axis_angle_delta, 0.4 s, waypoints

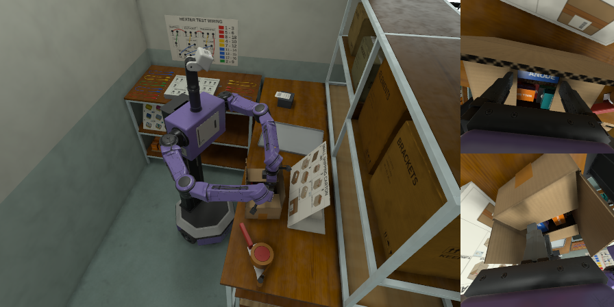R 600 -138 173, -14 58 -80, -97 -24 0, 0. L 575 -41 118, 0 0 -100, 55 -84 0, 94. Base. Camera 927 -859 1276, -42 56 -72, 81 59 -1

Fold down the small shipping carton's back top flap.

right position: -5.6 -2.3 6.1; rotation: 0.26 0.00 -0.97 18.0
left position: 0.0 0.0 -0.4; rotation: -0.89 0.42 -0.15 0.2
base: 0.0 0.0 0.0
